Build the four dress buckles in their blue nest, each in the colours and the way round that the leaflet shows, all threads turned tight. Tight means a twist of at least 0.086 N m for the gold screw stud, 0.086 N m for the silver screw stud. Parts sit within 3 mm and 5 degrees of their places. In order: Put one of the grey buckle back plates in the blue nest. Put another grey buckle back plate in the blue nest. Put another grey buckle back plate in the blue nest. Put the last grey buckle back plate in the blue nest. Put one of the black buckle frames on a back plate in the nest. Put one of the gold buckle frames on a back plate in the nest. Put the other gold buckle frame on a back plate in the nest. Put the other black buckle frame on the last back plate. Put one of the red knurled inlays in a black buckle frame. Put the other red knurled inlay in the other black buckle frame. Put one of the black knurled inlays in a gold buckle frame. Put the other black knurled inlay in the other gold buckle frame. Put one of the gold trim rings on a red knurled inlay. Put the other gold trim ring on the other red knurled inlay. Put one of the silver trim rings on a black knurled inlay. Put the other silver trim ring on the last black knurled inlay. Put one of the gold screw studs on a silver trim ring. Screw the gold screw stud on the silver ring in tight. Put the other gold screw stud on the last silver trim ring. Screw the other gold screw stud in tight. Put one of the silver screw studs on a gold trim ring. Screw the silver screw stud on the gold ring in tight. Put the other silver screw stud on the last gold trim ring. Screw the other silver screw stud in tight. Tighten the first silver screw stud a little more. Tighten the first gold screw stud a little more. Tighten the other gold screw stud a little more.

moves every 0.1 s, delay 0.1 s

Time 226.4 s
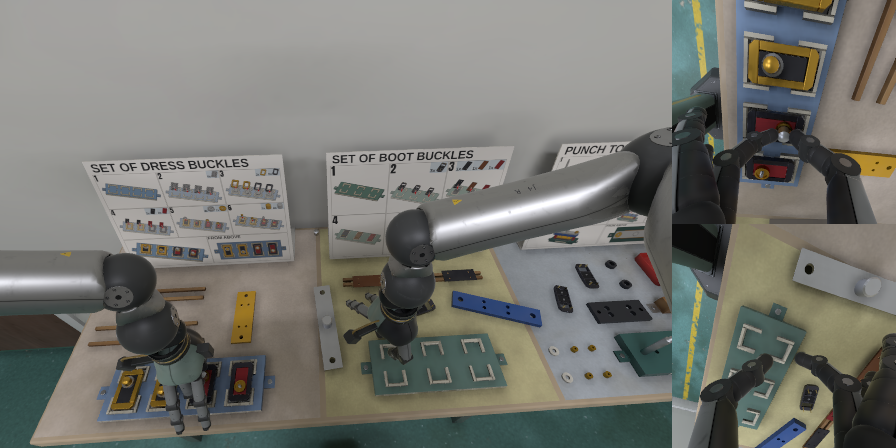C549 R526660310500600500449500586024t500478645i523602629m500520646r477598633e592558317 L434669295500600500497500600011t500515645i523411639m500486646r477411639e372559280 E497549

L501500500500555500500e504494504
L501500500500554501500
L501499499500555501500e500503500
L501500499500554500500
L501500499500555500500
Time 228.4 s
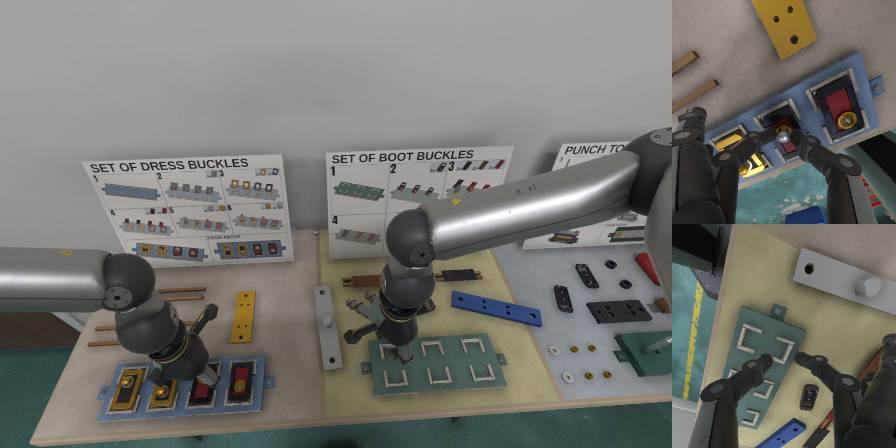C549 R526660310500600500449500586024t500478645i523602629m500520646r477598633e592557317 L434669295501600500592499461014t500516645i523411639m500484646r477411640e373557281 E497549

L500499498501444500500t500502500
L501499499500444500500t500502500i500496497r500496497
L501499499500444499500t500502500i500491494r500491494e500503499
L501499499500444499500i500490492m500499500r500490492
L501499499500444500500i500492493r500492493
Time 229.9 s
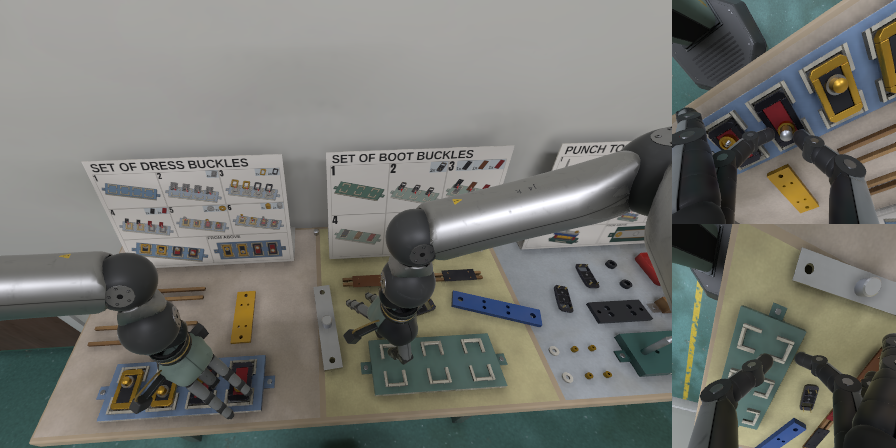C549 R526660310500600500449500586024t500478645i523602629m500520646r477598633e592557317 L435668295500600500409500541020t500520645i523405635m500482647r477400632e371564278 E497549

L501499499500444500500r500498498
L501499500501445500500
L500499500501445499500e500502498
L500499499500444499500
L500499499500445499500r500497498
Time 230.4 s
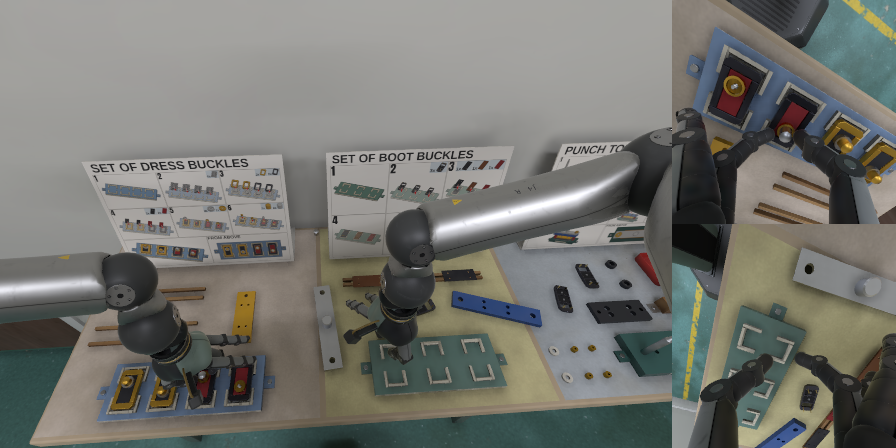C549 R526660310500600500449500586024t500478645i523602629m500520646r477598633e592557317 L435668295500600500418500442020t500520645i523405635m500482647r477403634e370565277 E497549

L500500499500447500500
L500499499500456500500r500496496
L501499499500468500500r500496497e500500501
L501499499501483500500
hold
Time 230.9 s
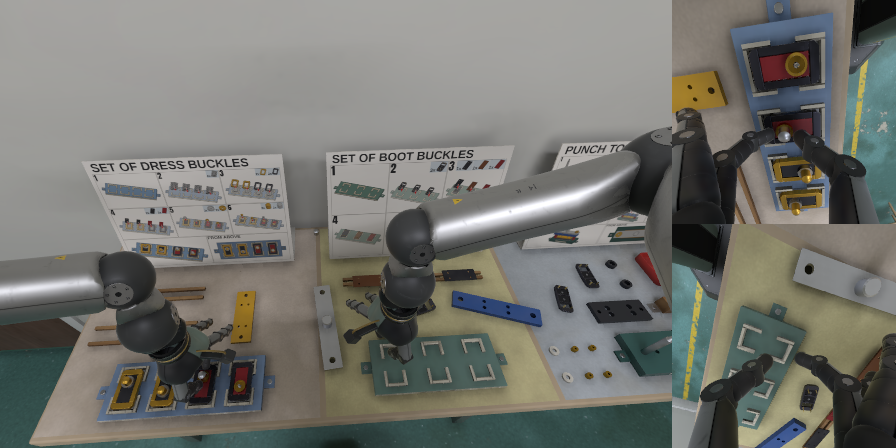C549 R526659310500600500449500586024t500478645i523602629m500520646r477598633e592557317 L435668295500600499491499400020t500520645i523405635m500482647r477399631e370567276 E497549

hold
hold
hold
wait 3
L500500500500501500500t500497500i500493494m500503500
L499500500500502500500t500495500m500505500
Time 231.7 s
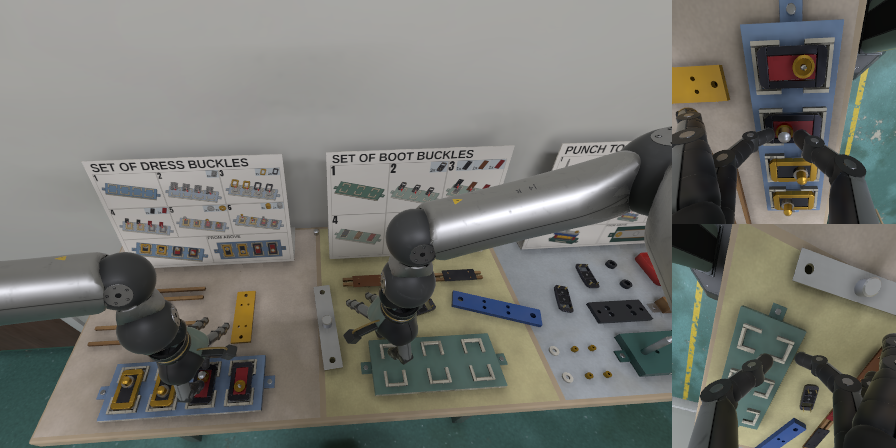C549 R526659310500600500449500586024t500478645i523602629m500520646r477598633e592557317 L435668295500600500495500400020t500520645i523405635m500482647r477398629e370567276 E497549

L499499499500502500500i500493494
Lt500495500m500505500
Lt500501500m500505500
Lt500499499m500502499
Lt500496498i500501500m500506497r500503503
L501500499500502500500i500503503m500505497r500506505
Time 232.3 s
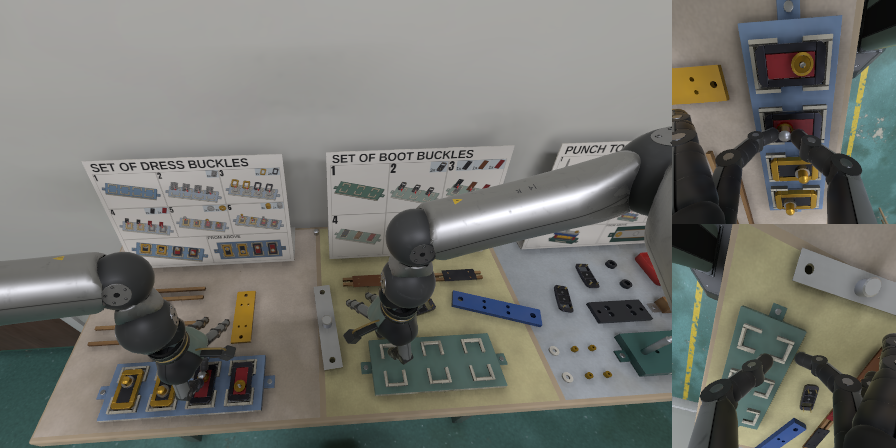C549 R526659310500600500449500586024t500478645i523602629m500520646r477598633e592557317 L434668295500600500493500400012t500517645i523399630m500487647r477398629e370566276 E497549

L501499499500512500500t500495498i500504503m500505498
L501499499500524500500t500495499i500502502r500505504
L501499499500538501500i500502501r500505504
L501499499500549501500i500504503r500505504e503496505
L501499499500554501500
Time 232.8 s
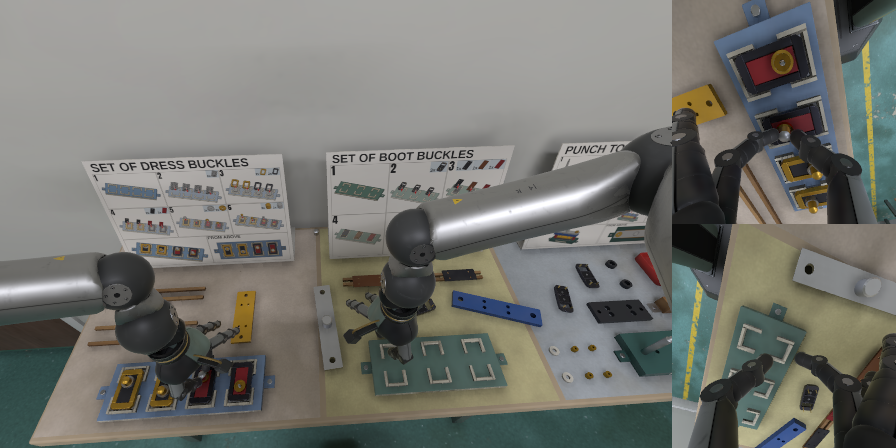C549 R526659310500600500449500586024t500478645i523602629m500520646r477598633e592557317 L434668295500600500460500409011t500516645i523404635m500487646r477405635e370567276 E497549

L501499499500555501500i500505503r500501500
L501499499499555501500e502496505
L501499499499556501500
L501500498500556500500i500502501r500503502
L501499498500556500500e501495502
